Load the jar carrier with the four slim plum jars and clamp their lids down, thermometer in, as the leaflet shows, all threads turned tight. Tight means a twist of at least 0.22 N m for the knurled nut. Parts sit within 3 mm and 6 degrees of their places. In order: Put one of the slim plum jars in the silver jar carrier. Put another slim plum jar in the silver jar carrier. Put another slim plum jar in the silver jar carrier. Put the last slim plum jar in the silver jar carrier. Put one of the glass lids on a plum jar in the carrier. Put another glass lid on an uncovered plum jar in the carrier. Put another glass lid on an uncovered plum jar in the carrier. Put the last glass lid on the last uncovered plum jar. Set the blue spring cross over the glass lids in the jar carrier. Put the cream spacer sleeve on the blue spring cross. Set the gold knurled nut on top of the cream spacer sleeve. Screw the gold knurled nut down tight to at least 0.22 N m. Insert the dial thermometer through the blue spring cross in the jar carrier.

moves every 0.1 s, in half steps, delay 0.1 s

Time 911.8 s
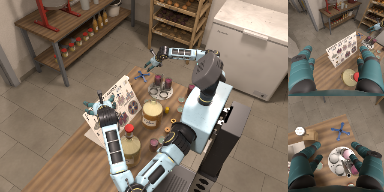C549 R524798581460585535565499576073t519455631i519545631m481545631r481455631e622741546 L456722431473557577594500533112t519566631i519434631m481434631r481566631e498731329

R506468420513412534500
R513480415508420535500
R517490416503426534500
R520498421500438531500
R522506432499452530500
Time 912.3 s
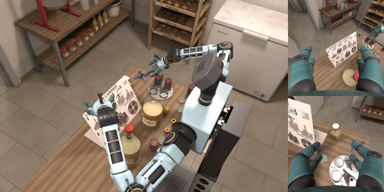C549 R525793562428569505507500600073t519455631i519545631m481545631r481455631e634726543 L457722430473557577594500533112t519566631i519434631m481434631r481566631e498731329

R521510445498466524500
R520512457498474519500
R511508473497484513500
R506504487499492507500
hold
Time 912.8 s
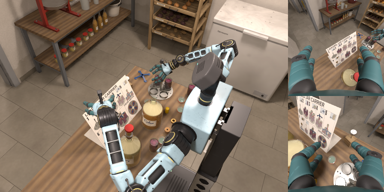C549 R528794551419558487484500599073t519455631i519545631m481545631r481455631e637724542 L456722430473557577594500533112t519566631i519434631m481434631r481566631e498731329

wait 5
R503500500
hold
hold
hold
B498498503
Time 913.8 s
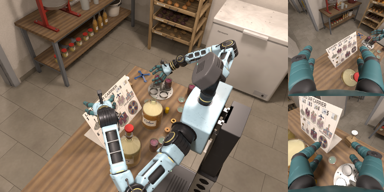C549 R528795551419557487484500599073t519455631i519545631m481545631r481455631e637724542 L456722430473557577594500533112t519566631i519434631m481434631r481566631e498731329

B491491512
B481482525
B472472538
B464464549
B459458557
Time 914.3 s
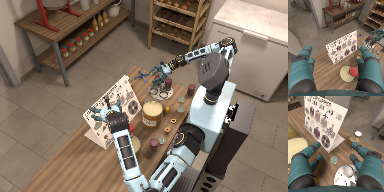C549 R529794548421557479474500596073t519455631i519545631m481545631r481455631e639724550 L471722420465557574591500542112t519566631i519434631m481434631r481566631e523731324

B456455561
B456455562
B458457560
B462461554
B467467545
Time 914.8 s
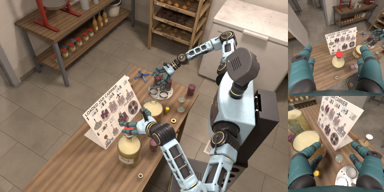C549 R534794543427557462454500589073t519455631i519545631m481545631r481455631e640725568 L505722405450557565579500561112t519566631i519434631m481434631r481566631e575731322

B475475534
B485485521
R495500496
hold
hold
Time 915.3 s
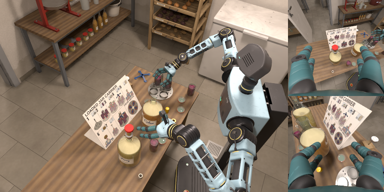C549 R536794541430557457448500585073t519455631i519545631m481545631r481455631e640724574 L516722402445557561575501566112t519566631i519434631m481434631r481566631e592731324

hold
hold
hold
hold
hold
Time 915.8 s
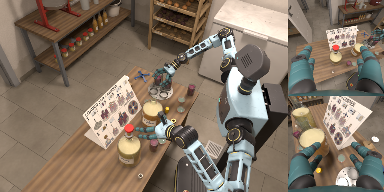C549 R536794541430557457448500585073t519455631i519545631m481545631r481455631e640724573 L516722402445557561575501566112t519566631i519434631m481434631r481566631e592731324

hold
hold
hold
hold
R499490492500498500500
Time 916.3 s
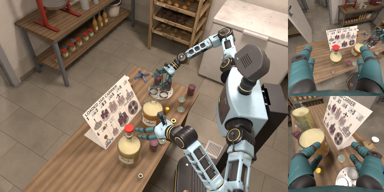C549 R536794541430557457448500585073t519455631i519545631m481545631r481455631e640724573 L515722402446557561575500566112t519566631i519434631m481434631r481566631e592731324

R494480479501494498500
R489468460501488498500
R484458443501484498500
R481448425501478498500
R479440408501474498500
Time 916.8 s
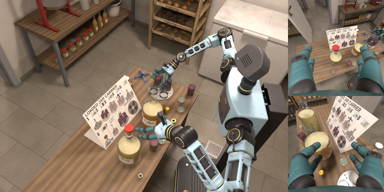C549 R533788532435558452440500580073t519455631i519545631m481545631r481455631e638726574 L515722402446557561575500566112t519566631i519434631m481434631r481566631e592731324

R480440388501470498500
R481444374501466498500
R486454362501466498500
R493468357501466498500
R501488354500470500500
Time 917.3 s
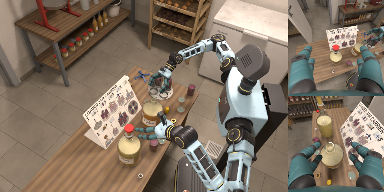C549 R529777505450560438423500563073t519455631i519545631m481545631r481455631e625740572 L515722402446557561575500566112t519566631i519434631m481434631r481566631e592731324

R508506354500472500500e417564469
R517530359499478502500e425560462
R522550366499484502500e436562458
R529572376
R531590389499500502500
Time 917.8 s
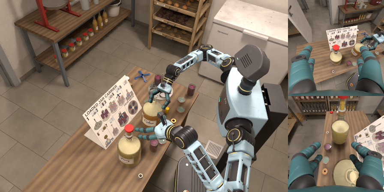C549 R531784474459560431414500551073t519455631i519545631m481545631r481455631e610754564 L515722402446557561575500566112t519566631i519434631m481434631r481566631e592731324

R531608404499508502500
R530618422497516500500
R527620442497522500500
R523614459499526502500
R516600474500526500500
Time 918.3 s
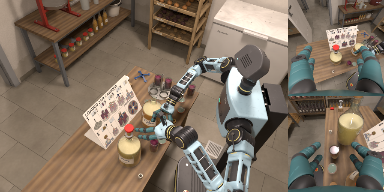C549 R536808458452559435420500560073t519455631i519545631m481545631r481455631e610771553 L515722402446557561575500566112t519566631i519434631m481434631r481566631e592731324

R510584488501526498500
R505562497501520498500
R502542501503516500500
R500526503
R502514501500506500500
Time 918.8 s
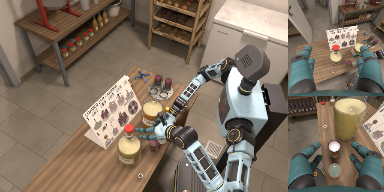C549 R536821456444560443429500571073t519455631i519545631m481545631r481455631e616780546 L515722402446557561575500566112t519566631i519434631m481434631r481566631e592731324

hold
hold
hold
R499510494
R496522486
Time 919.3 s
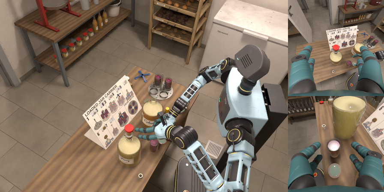C549 R536822456443560444430500571073t519455631i519545631m481545631r481455631e617781545 L515722402446557561575500566112t519566631i519434631m481434631r481566631e592731324

R491536477
R487546474
R484552472
R484554472
R483548476
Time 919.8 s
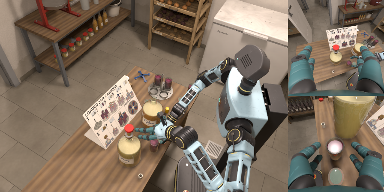C549 R532832450443560444430500571073t519455631i519545631m481545631r481455631e614785537 L515722402446557561575500566112t519566631i519434631m481434631r481566631e592731324

R485540480
R490528487
R494518492
R497510497
hold
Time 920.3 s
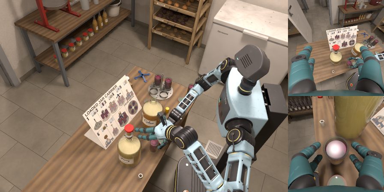C549 R530839447443560444430500571073t519455631i519545631m481545631r481455631e612787532 L515722402446557561575500566112t519566631i519434631m481434631r481566631e592731324

hold
hold
Rt500512500i500488500m500487500r500513500
hold
Rt500511500i500488500m500487500r500513500
Rt500503500i500496500m500496500r500504500
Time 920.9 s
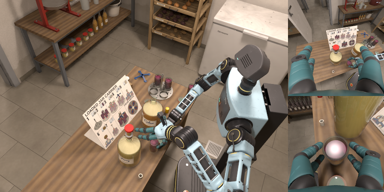C549 R530839447443560444430500571054t519465631i519536631m481535631r481465631e612787532 L515722402446557561575500566112t519566631i519434631m481434631r481566631e592731324

R502498501t500511498i500483497m500483497r500517497
Rt500522494i500467490m500467490r500532490
Rt500529490i500458482m500458482r500542482
hold
Rr500540483
Rr500539483
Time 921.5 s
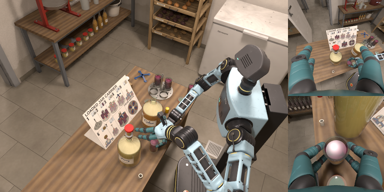C549 R530839447443560444430500571047t519469630i519532631m481531631r481469630e612787532 L515722402446557561575500566112t519566631i519434631m481434631r481566631e592731324

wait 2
R502486501
R502470501
R502448501
R503430503
R503410503
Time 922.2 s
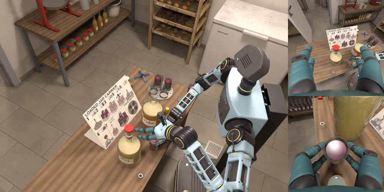C549 R529832447443560444430500572047t519469630i519532631m481531631r481470630e611786534 L515722402446557561575500566112t519566631i519434631m481434631r481566631e592731324

R503396503
R503382505
R506374508500502500500
R508368512
R509366515
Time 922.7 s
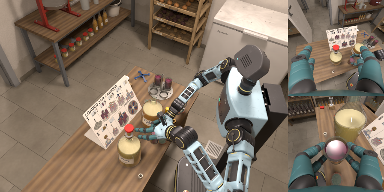C549 R530807448442560445431500572047t519469630i519532631m481531631r481470630e608782539 L515722402446557561575500566112t519566631i519434631m481434631r481566631e592731324

R508368519500504500500
R509368523
R510368529499506502500e467472509
R512370533
R512374539500506500500
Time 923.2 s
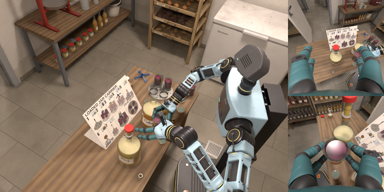C549 R532779453441560446433500574047t519469630i519532631m481531631r481470630e601776543 L515722402446557561575500566112t519566631i519434631m481434631r481566631e592731324

R515376545500506500500
R514378555500508500500
R516382562500508500500
R517388574500510500500e481454526
R518396582500510500500
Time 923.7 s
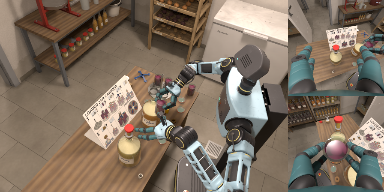C549 R535753465438561450437500578047t519469630i519532631m481531631r481470630e595766548 L515722402446557561575500566112t519566631i519434631m481434631r481566631e592731324

R518406592500510500500
R519416600502512501500
R518430610502514501500e536466550
R518444618501514498500e552474553
R518460623501514498500e569484548
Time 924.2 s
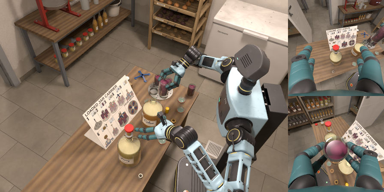C549 R539737487434561456444500583047t519469630i519532631m481531631r481470630e601758558 L515722402446557562575500566112t519566631i519434631m481434631r481566631e592731324

R517474628501516498500e580492544
R518488630501518498500e586506534
R518502630501520498500e584520517
R517514628501524498500e578536502
R516526626501526498500e570546487
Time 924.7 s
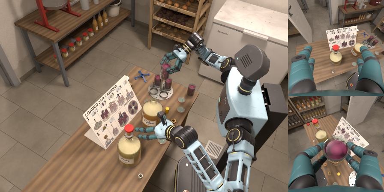C549 R542734514429561465455500589047t519469630i519532631m481531631r481470630e618760564 L515722402446557562575500566112t519566631i519434631m481434631r481566631e592731324

R518538623501530498500e563554477
R519548619503534497500t499526492e561558470
R521560613503538497500
R522570606503540497500
R523584596501544498500
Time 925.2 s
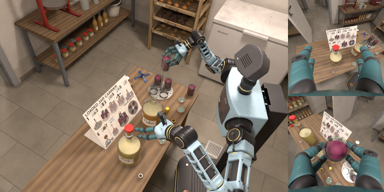C549 R546745540424562483478500598047t518469630i519532631m481531631r481470630e632773556 L515722402446557561575500566112t519566631i519434631m481434631r481566631e592731324

R526594586501546498500
R526604573501548498500
R526612560503548497500
R525620546503544497500e575540409
R523624535500540497500e568532403
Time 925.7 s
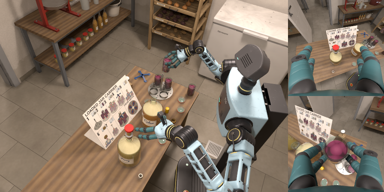C549 R550768556423563509512500599047t518469630i519532631m481531631r481470630e649784539 L515722402446557561575500566112t519566631i519434631m481434631r481566631e592731324

R521626525500534497500e561526403
R519628518500530500500
R517630511500526500500
R515630507500522500500
R513630503501516498500
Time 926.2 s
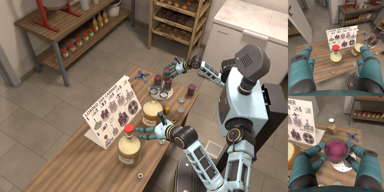C549 R553796561427563525533500594047t518469630i519532631m481531631r481470630e660788519 L515722402446557561575500566112t519566631i519434631m481434631r481566631e592731324

R512626502501512498500e517502441
R510616500e508504452
R507600501500506500500e502504466
R506566499e501502480
R506532499
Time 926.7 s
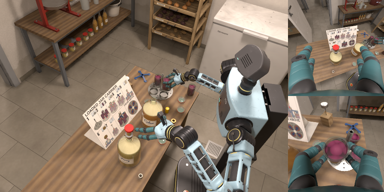C549 R554819561429563530539500592047t518469630i519532631m481531631r481470630e662789510 L515722402446557561575500566112t519566631i519434631m481434631r481566631e592731324

hold
hold
hold
R503518500498500499500
R503534500
R503536500
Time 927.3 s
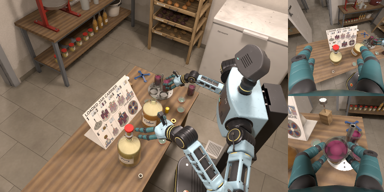C549 R555822561429564530539500592047t518469630i519532631m481531631r481470630e662789510 L515722402446557561575500566112t519566631i519434631m481434631r481566631e592731324

R503524500
R503512500
R503506500
hold
hold
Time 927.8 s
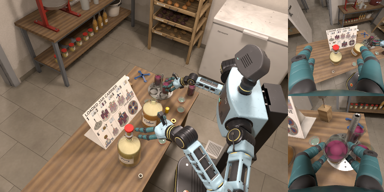C549 R555827561429564530539500592047t518469630i519532631m481531631r481470630e662789510 L515722402446557561575500566112t519566631i519434631m481434631r481566631e592731324

R503498500
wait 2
R497504500
R493512499
R490516500
R493516499
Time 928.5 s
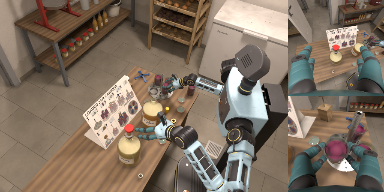C549 R553829561429564530539500592047t518469630i519532631m481531631r481470630e660789510 L515722402446557561575500566112t519566631i519434631m481434631r481566631e592731324

R498512499
R503510500
R504510501
R504510501
R503510500
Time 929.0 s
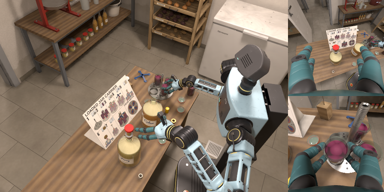C549 R553832561429564530539500592047t518469630i519532631m481531631r481470630e660790510 L515722402446557561575500566112t519566631i519434631m481434631r481566631e592731324

R503512500
R503514500
R503514500
R503512500
R503512500t500525493i500459482m500459481
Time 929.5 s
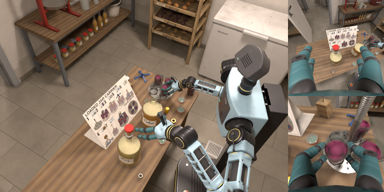C549 R553835561429564530539500592047t518469630i519532631m481531631r481470630e660790510 L515722402446557561575500566112t519566631i519434631m481434631r481566631e592731324

hold
hold
hold
R500500500t500520495i500468488m500468488r500531489
Rt500507499i500488498m500488498r500511498
Rt500499500i500501500m500501500r500499500
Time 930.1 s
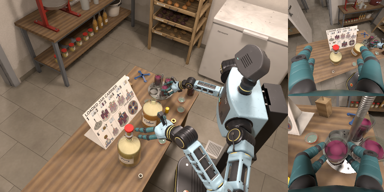C549 R553837561429564530539500592048t519468630i519532631m481531631r481469631e659790510 L515722402446557561575500566112t519566631i519434631m481434631r481566631e592731324

Rt500497500i500503500m500503500r500497500
Rt500495500i500505500m500504500r500495500
Rt500493500i500507500m500507500r500492500
Rm500507500
Rt500497500i500503500m500504500r500496500
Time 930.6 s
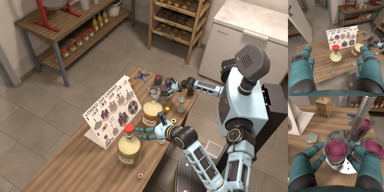C549 R553837561429564530539500592061t519461631i519539631m481538631r481463631e659790510 L515722402446557561575500566112t519566631i519434631m481434631r481566631e592731324

R504498501
R510486498
R517472495
R528452492
R541440494498496496500
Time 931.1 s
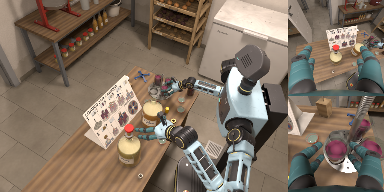C549 R554834560429564530539500592064t519460631i519540631m481540631r481460631e662789509 L515722402446557561575500566112t519566631i519434631m481434631r481566631e592731324

R563444508494486482500e556464545
R588456522489474466500e564444589
R607468530485468452500e560432610
R615474529483468442500e550426610
R618476524485476436500e531432595
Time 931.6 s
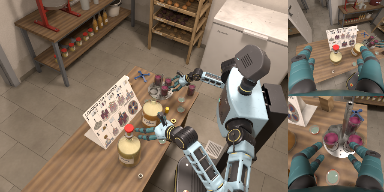C549 R571824563441579516526499597064t519460630i519540631m481540631r481460631e675777524 L515722402446557562575500566112t519566631i519434631m481434631r481566631e592731324

R614478518486484435500t500502500i500498500m500498500r500502500e518440579
R607480515488494436500i500499500m500499500r500501500e508450566
R598484513490498440500e500460557
R587486514490500448500
R573488515494498457500
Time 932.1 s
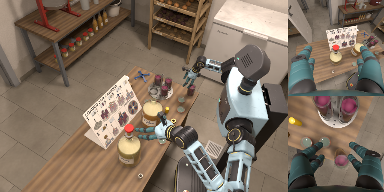C549 R595820565480598504517500599062t519461631i519539631m481539631r481461631e678767537 L515722402446557561575500566112t519566631i519434631m481434631r481566631e592731324

R555492514495496468500
R540494512498496477500
R525498507497496487500
R513500503
R506500502500498497500
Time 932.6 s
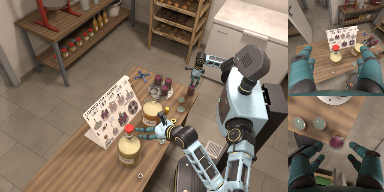C549 R605819568499600500514500599062t519461631i519539631m481539631r481461631e678763541 L515722402446557561575500566112t519566631i519434631m481434631r481566631e592731324

R504500501
hold
hold
hold
R500514500
R497530500
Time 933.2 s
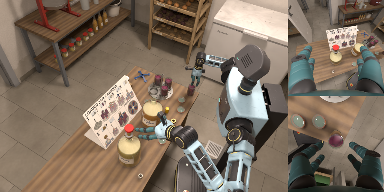C549 R606819568500600500514500599062t519461631i519539631m481539631r481461631e678763541 L515722402446557561575500566112t519566631i519434631m481434631r481566631e592731324

R496546502
R496554502500500500500
R497556500
R499550502
R500538500
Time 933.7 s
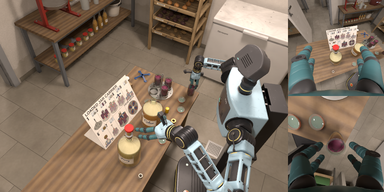C549 R605830568500600500514500599062t519461631i519539631m481539631r481461631e676765542 L515722402446557561575500566112t519566631i519434631m481434631r481566631e592731324

R500526500e495510493
hold
R501506498
hold
hold
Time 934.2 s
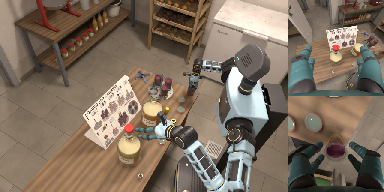C549 R605834568500600500514500599062t519461631i519539631m481539631r481461631e675766541 L515722402446557561575500566112t519566631i519434631m481434631r481566631e592731324

hold
Rt500512500i500488500m500488500r500512500
hold
Rt500512500i500488500m500488500r500512500
Rt500502500i500497500m500497500r500503500
Rt500511497i500482495m500482495r500518495
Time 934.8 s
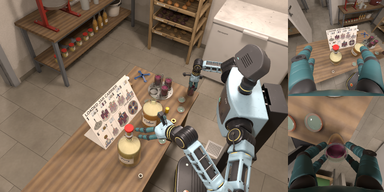C549 R605834568500600500514500599043t519471631i519530631m481530631r481470631e675766541 L515722402446557561575500566112t519566631i519434631m481434631r481566631e592731324

Rt500522493i500466487m500466487r500534487
Rt500527489i500459481m500459481r500540481
Ri500461481
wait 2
R502486501t499525491
R502472501
